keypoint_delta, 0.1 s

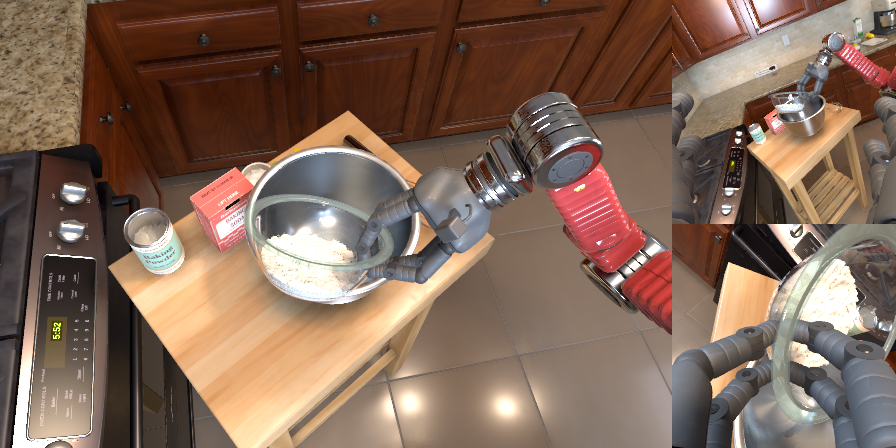R 57 562 278, -71 67 -22, -64 -48 60, 0, tips 19 -8 144, 18 6 146, -18 5 145, -18 -11 147. L 90 313 -284, -8 7 99, 93 37 5, 126, tips 18 74 147, 18 -74 147, -18 -74 147, -18 74 147. Camera 1738, 2 87 50, 100 -2 0

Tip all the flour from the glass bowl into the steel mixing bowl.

R503500501498499500498498500t499522487i500460467m500461469r500546464 L500500499500500501500500501
